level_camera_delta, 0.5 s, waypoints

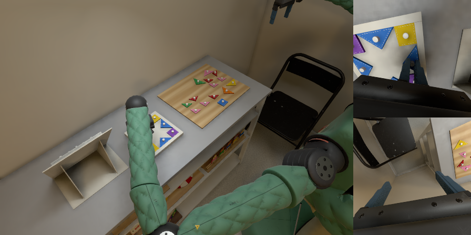R 549 606 1245, 0 100 0, -81 0 -58, 110. L -158 871 644, 0 100 0, -92 0 -39, 11. Camera 912, 0 75 66, 100 1 0

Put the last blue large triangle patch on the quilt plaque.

R500500500500500500500 L500506500500500500497
